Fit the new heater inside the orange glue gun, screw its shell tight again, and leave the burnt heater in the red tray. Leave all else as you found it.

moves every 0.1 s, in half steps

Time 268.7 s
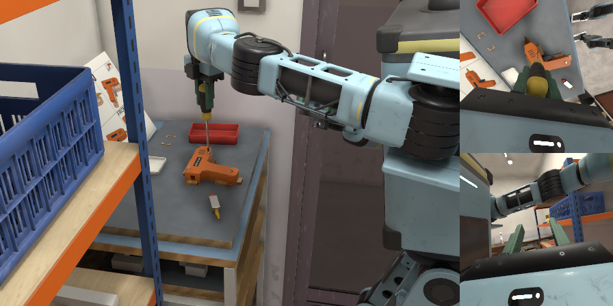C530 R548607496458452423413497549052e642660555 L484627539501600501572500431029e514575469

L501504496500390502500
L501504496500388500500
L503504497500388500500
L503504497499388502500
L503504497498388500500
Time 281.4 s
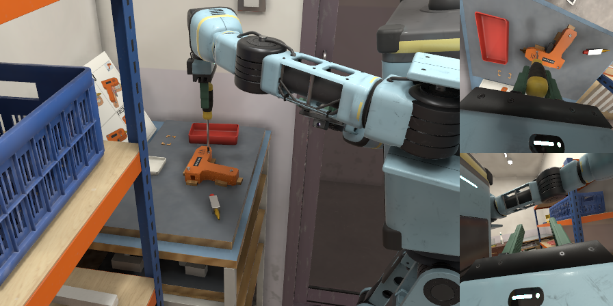C530 R548607496458452423413497549052e642660555 L484627540500600500498500400029e516575471

L499510496500432500500
L499510496500430500500
L499510496500430500500
L499510496498428500500
L501510496498416500500
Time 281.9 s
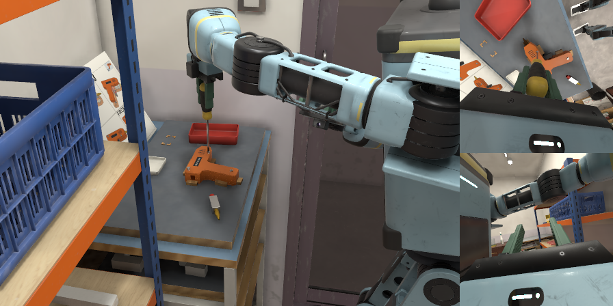C530 R548607496458452423413497549052e642660555 L484626540500600501559500419029e515575469

L501510496500404500500
L503510495500394500500
L503510495500390498500
L503510497498388499500
L505510497498388499500
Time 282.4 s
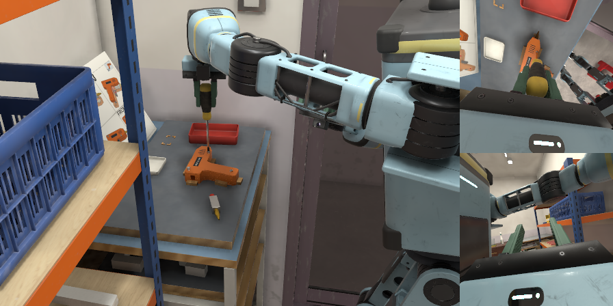C530 R548607496458452423413497549052e642660555 L484626539500600501600500505029e513574467

L508510498498388500500
L506510499500388500500
L506510499500388498500
L504510501500388498500
L505510503500386498500
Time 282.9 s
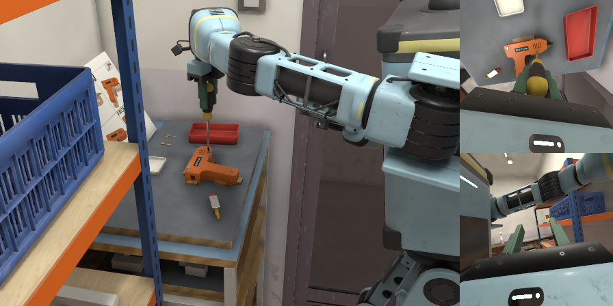C530 R548607496458452423413496549052e642660555 L486626539499600501546499589029e513574466

L505510503500382498500
L505510505500382498500
L503510505500382498500
L501510506500382498500e509496512
L501508506500382500500
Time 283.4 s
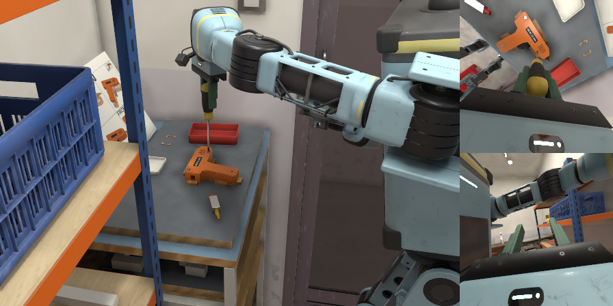C530 R548607496458452423413496549052e642660555 L486627540499600500441499581029e514573468

L499508504500384500500
L497508505500384500500
L497508503500412498500
L500508502500462500500
hold
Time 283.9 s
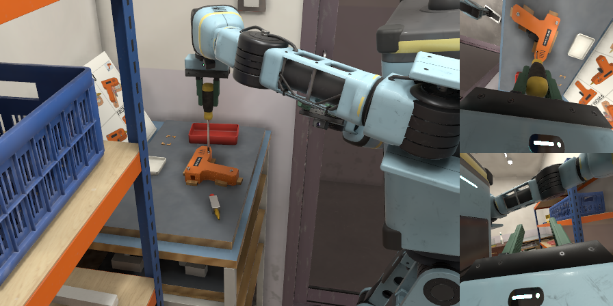C530 R548607496458452423413496549052e642660555 L486627541499600499401499512029e516572470

L500508500501498498500
hold
hold
hold
L502498500500506500500
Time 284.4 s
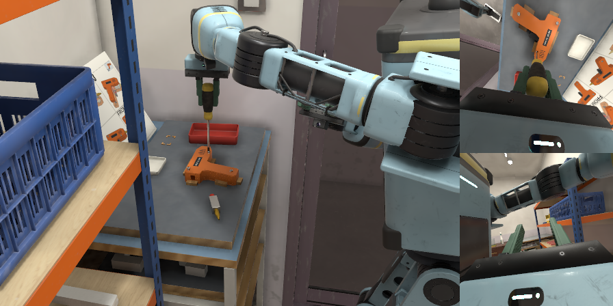C530 R548607496458452423413496549052e642660555 L486627541499600500401499510029e516572470

L502490500500520500500
L501488498500556498500
L503494497500592498500
L503500497500610498500
L503502495500612500500
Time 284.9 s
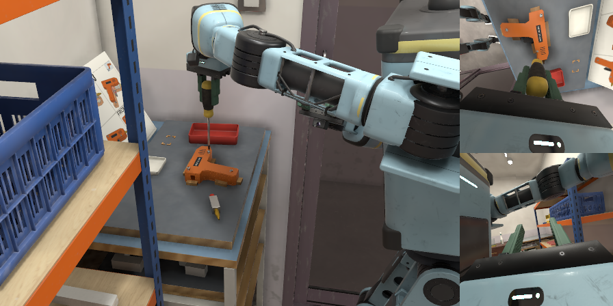C530 R548607496458452423413496549052e642660555 L486625540500600500425500566029e515571469

L501502494500614500500
L499500494500614498500
L499500496500612498500
L497500497500614500500
L497500497500612500500
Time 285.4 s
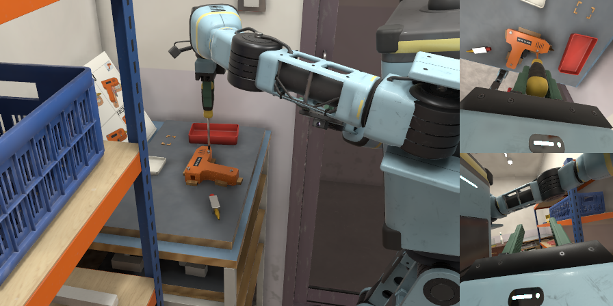C530 R548607496458452423413496549052e642660555 L486625539500600500523500597029e513572467

L495500497500614500500
L495502497500614498500
L496502499500614498500
L496500501500612500500
L496500501500608500500
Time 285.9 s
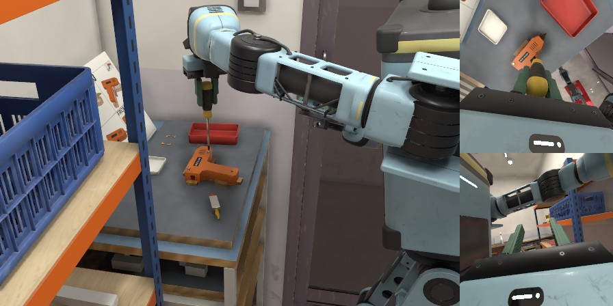C530 R548607496458452423413497549052e642660555 L485625539500600501596500526029e513573467

L496500501500608498500
L497500503500608498500
L497500505500608500500
L497502505500608500500
L497500505500610500500
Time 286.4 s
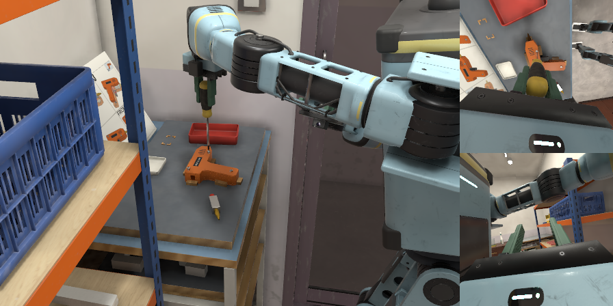C530 R548607496458452423413496549052e642660555 L484625539500600500572500431029e515573469

L499500504500612498500
L501500506500614498500
L503500505500612500500
L502504501500578500500
L500512500500532500500
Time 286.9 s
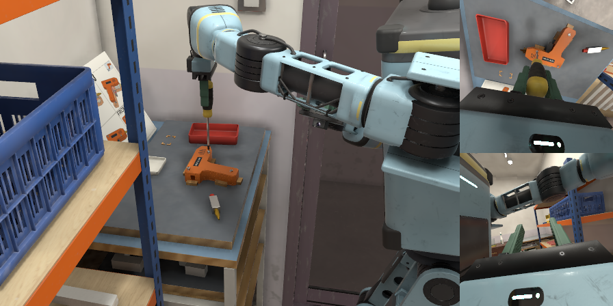C530 R548607496458452423413496549052e642660555 L484625541500600500484500401029e516574471

L498512499500472500500
L498506499500420500500
L499502496500394500500
L501502494500390500500
L501502494500390500500
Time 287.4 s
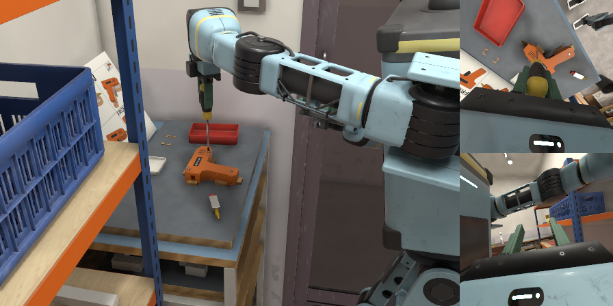C530 R548607496458452423413497549052e642660555 L484627540501600500541500409029e515574470

L501502496500390500500
L503502495498390500500
L503502495498390500500
L505502495498390500500
L505504497498392500500
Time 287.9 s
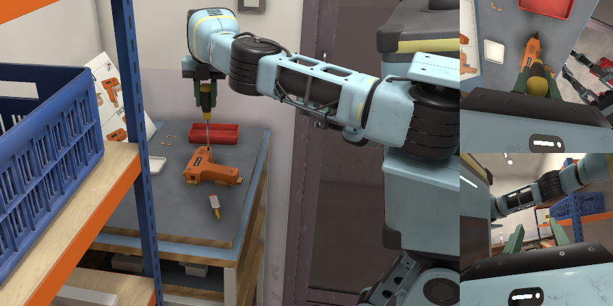C530 R548607496458452423413497549052e642660555 L485627539500600501600500500029e513574467

L505504497498392500500
L506504499500390500500
L506504499500388500500
L504504501500388498500
L504504501498386499500
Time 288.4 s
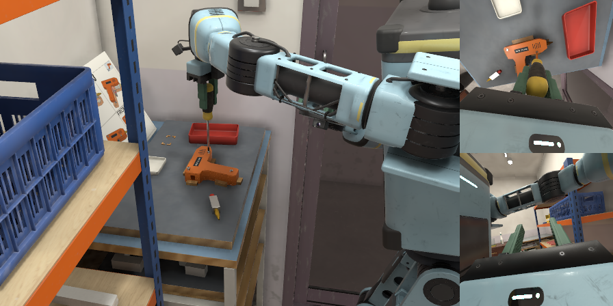C530 R548607496458452423413497549052e642660555 L486627539499600501550499586029e512574466

L505504503498386499500
L505504503498386500500
L503504503500384500500
L503504503500384498500
L501504504500386498500
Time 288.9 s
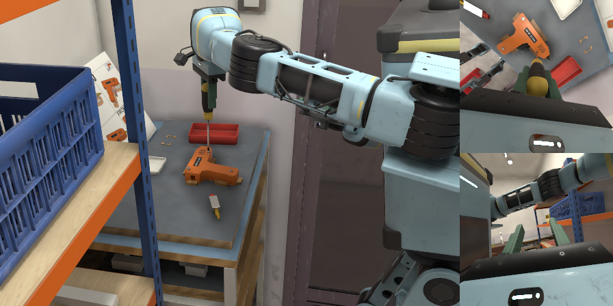C530 R548607496458452423413497549052e642660555 L486626540499600501446499584029e514573468

L501504506500386500500
L499504504500386500500
L499504504500400498500
L499504502500444498500
hold
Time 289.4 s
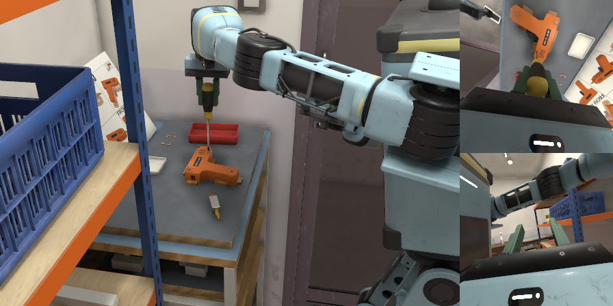C530 R548607496458452423413497549052e642660555 L486626541499600499401499511029e516573470

L502504500500498500500
hold
hold
L500496500500506498500
L500490500500520498500
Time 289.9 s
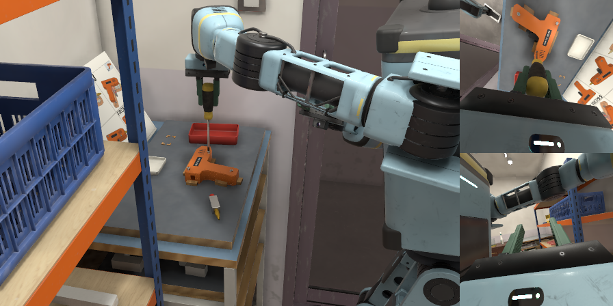C530 R548607496458452423413497549052e642660555 L486626541499600500401499511029e516573470

L502488500500556500500
L505494497500594500500
L503500495500610500500
L501500496500612498500
L499500496500614498500
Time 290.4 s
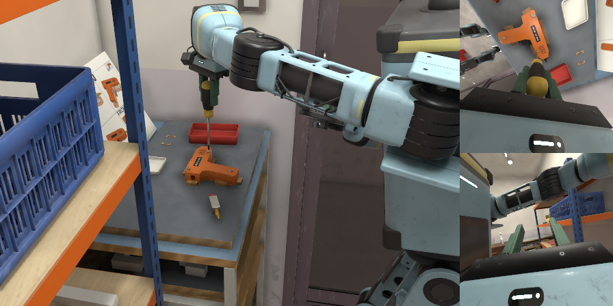C530 R548607496458452423413496549052e642660555 L486625540499600500433499574029e514572468

L501500496500614500500
L499500494500612500500
L497500495500614498500
L497500497500614498500
L498500499500612500500
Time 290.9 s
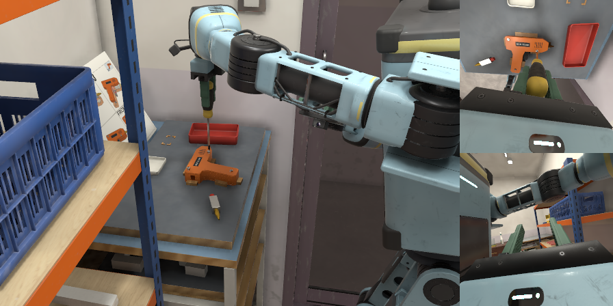C530 R548607496458452423413496549052e642660555 L486625539500600501533499594029e513573467

L495500497500614500500
L495502497500614498500
L496500499500612498500
L497500503500608500500
L497500503500608500500
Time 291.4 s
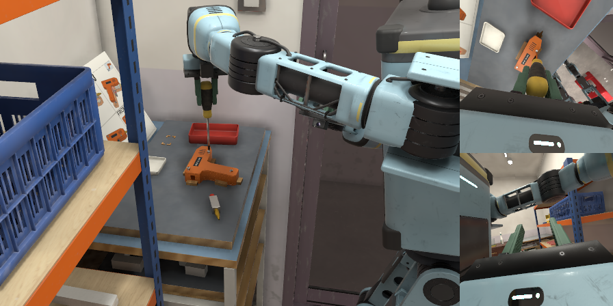C530 R548607496458452423413497549052e642660555 L485625539501600500600499507029e513573467

L497500503500610500500
L497500505500610498500
L497500505500608498500
L499500504500608500500
L499498504500612500500
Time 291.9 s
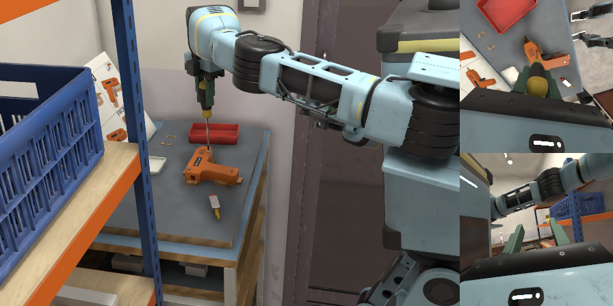C530 R548607496458452423413497549052e642660555 L484625540501600499557499418029e515574470

L501498504500614498500
L501500504500612498500
L501506504500580500500
L500512502500532500500
L500512498500474500500
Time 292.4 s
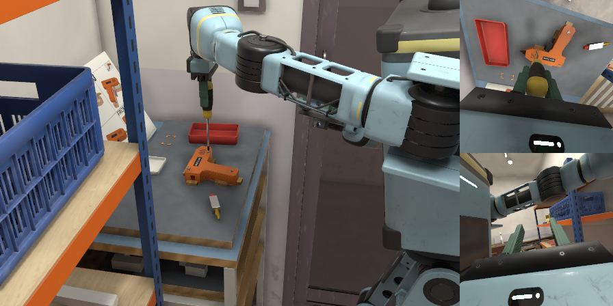C530 R548607496458452423413497549052e642660555 L484626541500600499482499402029e517575471

L499506496500420500500
L499504494500394500500
L499504494500390500500
L501504494500390500500
L503504495498390500500
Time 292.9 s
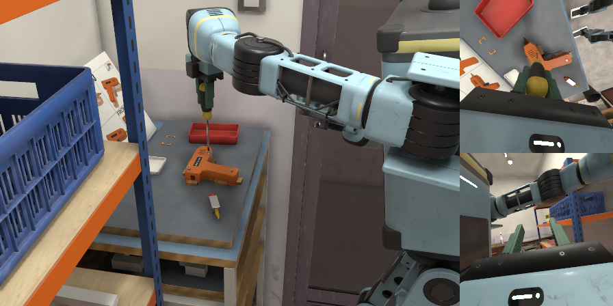C530 R548607496458452423413497549052e642660555 L484626540501600500566500425029e515575469

L503504495498388500500
L503504495500388500500
L503504495500390500500
L505504497500390498500
L506504499500390498500
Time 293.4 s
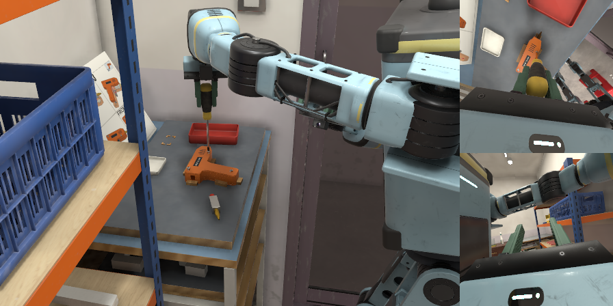C530 R548607496458452423413497549052e642660555 L485626539500600501598500520029e513574467

L506504499498390500500
L506504501500390500500
L504504501500388498500
L504504501500384498500
L505504503500384500500
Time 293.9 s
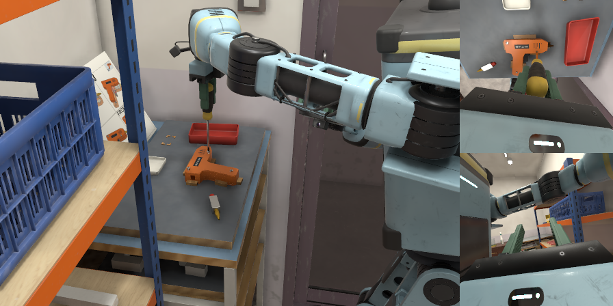C530 R548607496458452423413497549052e642660555 L486626539499600501531499595029e513574466

L505504503500384500500e506492507
L503504505500384498500
L501504506500384498500
L501504506500386500500
L499504504500386500500
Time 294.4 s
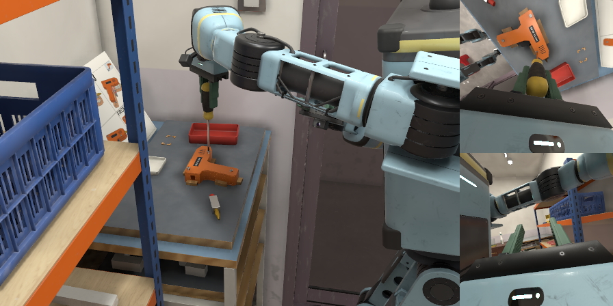C530 R548607496458452423413497549052e642659555 L486626540498600500430499571029e515572469

L497504505500386500500
L499504502500400500500
L500504502500442500500
L500504500
hold
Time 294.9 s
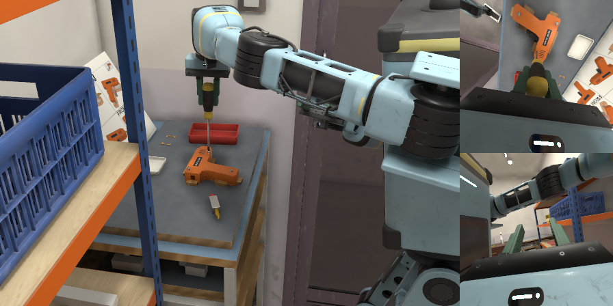C530 R548607496458452423413497549052e642659555 L486626541499600499400499510029e516572470

hold
L500496500500506500500
L500490500500520500500
L501488498500558498500
L503494495500594498500
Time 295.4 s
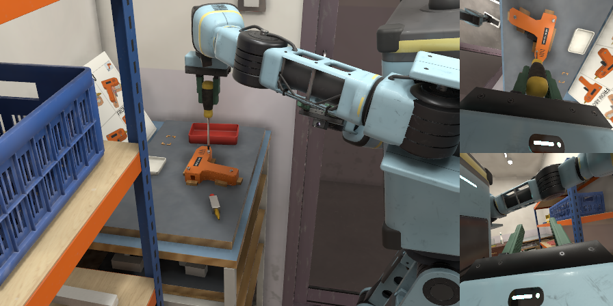C530 R548607496458452423413496549052e642659555 L486625541499600499405499530029e516572470

L503500495500610500500
L501500496502612500500
L501500496500612498500
L501500496500614498500
L499500496500612500500
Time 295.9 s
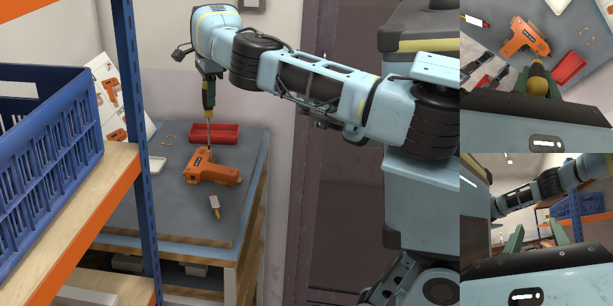C530 R548607496458452423413496549052e642659555 L487625540500600501480499598029e514572467

L497500495500612500500
L497500497500614498500
L495500497500614498500
L496500499500614500500
L496500499500614500500
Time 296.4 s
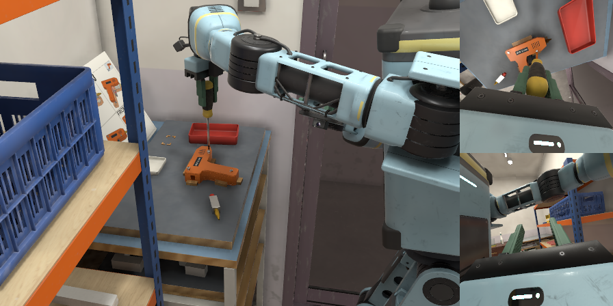C530 R548607496458452423413497549052e642659555 L485625539500600501577499564029e513573467

L496500499500610500500
L496500501500608498500
L497500503500610498500
L497500503500608500500
L497500503500608500500
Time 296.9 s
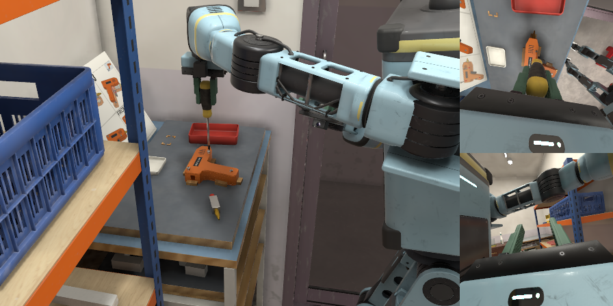C530 R548607496458452423413497549052e642659555 L484625539501600500594499466029e515573468

L497500505500608500500
L499500504500608500500
L499498504500612498500
L501498506500614498500
L501500506500612500500
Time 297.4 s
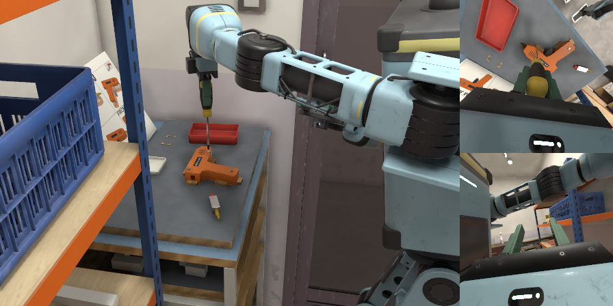C530 R548607496458452423413497549052e642659555 L484625540501600499527499404029e517574471

L500506502500578500500
L500514500500532500500
L500512498500472500500
L499504496500420500500
L499502496500394500500
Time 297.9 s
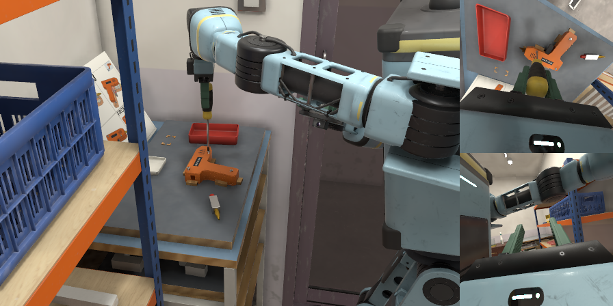C530 R548607496458452423413496549052e642659555 L484626540500600499511499401029e516574471

L499502496500390500500
L501502496500390500500
L501502496500392500500
L503502495500392500500
L503502495500390500500
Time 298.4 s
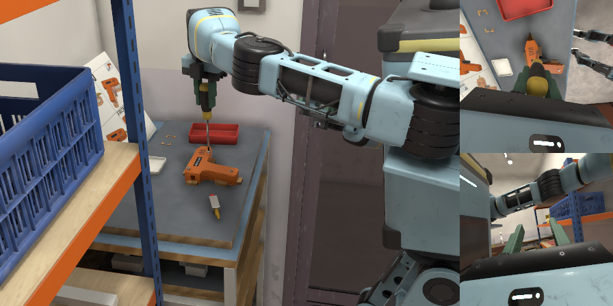C530 R548607496458452423413497549052e642659555 L484626539501600500591499459029e515574468

L503502497500390500500
L505502497500390500500
L506502499498392500500
L506502499500392500500
L506502501500390500500
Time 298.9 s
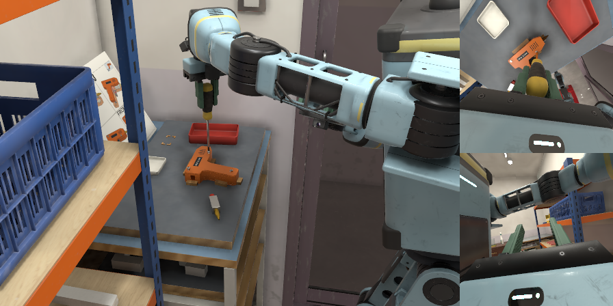C530 R548607496458452423413497549052e642659555 L485626539500600501582499558029e513574466

L504502501500388500500
L505502503500386500500
L505502503500386500500
L503502505500386498500
L501502506500384498500
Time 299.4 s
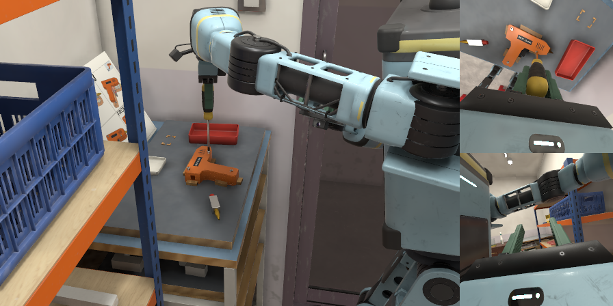C530 R548607496458452423413497549052e642659555 L486626539499600501487499599029e513573467

L501502506500386500500
L501502504500384500500
L499502504500386500500
L499502504500386500500
L499502502500398500500
